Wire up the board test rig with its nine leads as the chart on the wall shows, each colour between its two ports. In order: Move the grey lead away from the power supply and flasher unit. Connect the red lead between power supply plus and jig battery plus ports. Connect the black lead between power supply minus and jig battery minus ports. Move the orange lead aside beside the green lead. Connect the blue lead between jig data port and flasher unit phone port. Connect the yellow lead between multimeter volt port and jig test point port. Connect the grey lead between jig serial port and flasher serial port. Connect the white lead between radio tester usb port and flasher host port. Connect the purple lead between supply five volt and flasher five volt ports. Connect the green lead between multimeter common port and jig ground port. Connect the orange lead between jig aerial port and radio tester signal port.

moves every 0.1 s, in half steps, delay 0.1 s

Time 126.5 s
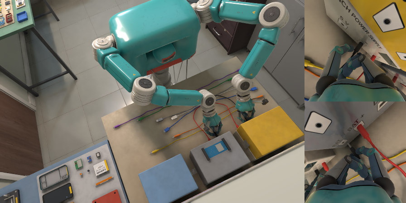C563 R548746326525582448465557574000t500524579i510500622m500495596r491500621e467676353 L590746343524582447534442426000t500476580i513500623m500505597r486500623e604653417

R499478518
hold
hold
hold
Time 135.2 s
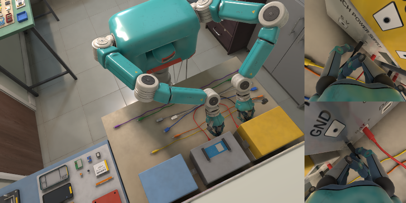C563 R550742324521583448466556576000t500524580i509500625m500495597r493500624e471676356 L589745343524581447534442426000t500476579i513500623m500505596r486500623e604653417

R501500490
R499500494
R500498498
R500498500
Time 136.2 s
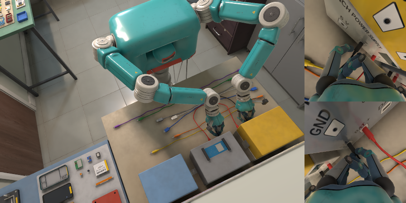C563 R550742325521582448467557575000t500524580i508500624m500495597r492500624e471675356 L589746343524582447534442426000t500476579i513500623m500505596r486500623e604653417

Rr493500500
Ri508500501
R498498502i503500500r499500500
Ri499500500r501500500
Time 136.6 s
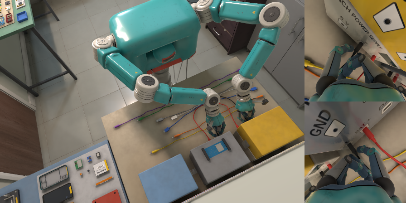C563 R550742324521582448467557575000t500524579i515500624m500495596r485500624e471675356 L590746343524582447534442426000t500476580i513500623m500505597r486500623e604653417

Ri497500499
hold
Rr501500499
hold
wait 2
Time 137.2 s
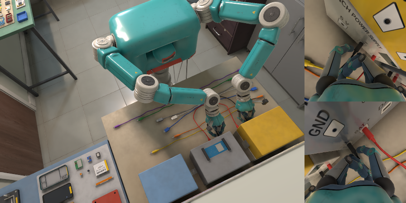C563 R550743324521582448467557575000t500524580i513500624m500495597r487500623e470675356 L590746343524582447534442426000t500476579i513500623m500505596r486500623e604653417

R491486521 L493486519
R482472542500500498500 L484474540
R474458563498502498500 L475460561
R467452570498508498500e488444496 L471456568500496500500
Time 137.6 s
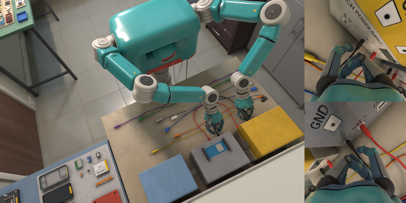C563 R548740329522582448467557575000t500524579i513500624m500495596r487500623e469672354 L588743347524582447534442426000t500476580i513500623m500505597r486500623e605651419

R471464546500518498500e497458504 L484464554500484500500
R477480519500528500500 L499474532502472500500
R482488501500534500500 L506484515502468500500
R484488498500536500500 L507486509500468500500
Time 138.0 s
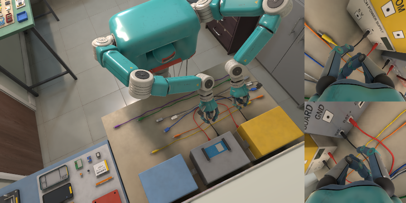C563 R542733339516582445478558579000t500524580i513500624m500495597r487500623e468664354 L585736358529582450542442430000t500476580i513500623m500505597r486500623e607645425

R484490498500536500500 L509486509500468500500
R484490498500534500500 L511486510500468500500
R484490496500534500500 L509488507500466500500
R483492495500534500500 L509490507500466500500
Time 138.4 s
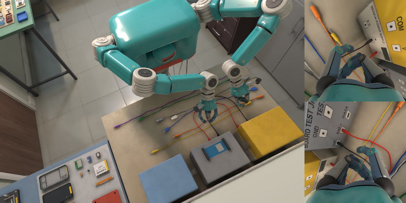C563 R538731338501582442500558582000t500524580i513500624m500495596r487500623e470664357 L587733360541582459558443442000t500476580i513500623m500505597r486500623e604644423

R481496495500534500500 L513492510500468500500
R478498497500534502500e508524503 L515496510500468500500
R476500496500534502500 L515500510500468500500
R475502492500534500500 L514502512500468500500e490502486
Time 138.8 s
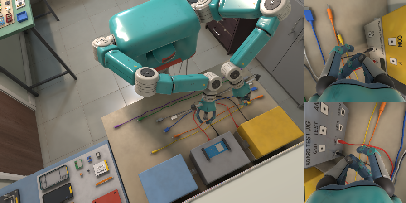C563 R534731337486582444521557579000t500524580i513500624m500495597r487500623e472667358 L590732362549582471571443459000t500476580i513500623m500505597r486500623e602644420

R477502492500534500500 L514502512500468500500
R477502494500536500500e502520502 L514500512500468500500
R477502494500534500500e502522500 L517502511500468500500
R475502494500534500500e500524498 L517502511500466500500
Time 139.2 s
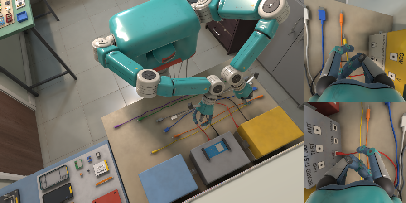C563 R528732335471582451541557571000t500524580i513500624m500495597r487500623e473671359 L593733365555582484579443477000t500476579i513500623m500505596r486500623e601645417

R475500494500534500500 L514502512500468500500
R475502492500534502500 L514502512500468500500
R477502492498534502500 L517502511500468500500
R475504494498534500500 L517502511500468500500
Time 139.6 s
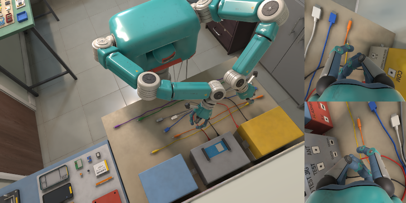C563 R522733333459582460558557558000t500524579i513500624m500495596r487500623e473675358 L597734367557582498582443498000t500476580i513500623m500505597r486500623e600647415

R471510494500534500500e496506497 L518510513500468500500
R467518491500534500500 L522518515500468500500
R469528491500528500500 L522528515500472500500
R469534493500524500500 L520536515500478500500
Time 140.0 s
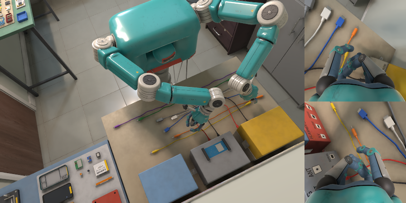C563 R516736332450582471571557541000t500524580i513500624m500495597r487500623e473677358 L602737370556582512580443518000t500476580i513500623m500505597r486500623e601650414

R475530494500518500500 L517530511500484500500
R482520497500512500500 L511520508500490500500
R492508499 L505510505500494500500
hold
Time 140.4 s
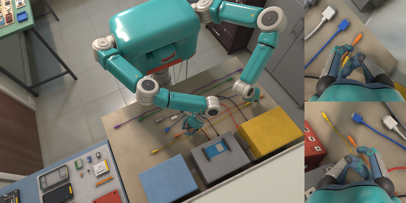C563 R511742330447582479576557531000t500524580i513500624m500495596r487500623e470682356 L605744373554582520577443528000t500476580i513500623m500505597r486500623e602656413

hold
hold
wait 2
L498496502
hold
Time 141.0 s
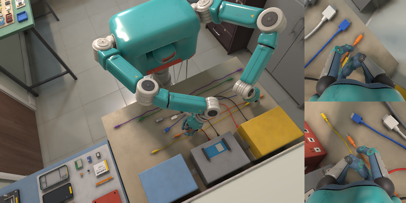C563 R511743330447582479576557530000t500524580i513500624m500495597r487500623e470682356 L605745373553582521577443529000t500476579i513500623m500505596r486500623e602656413

hold
L500496502
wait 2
R488498498 L509498507500502500500e501494504
R477502494500502500500 L520500513500506500500
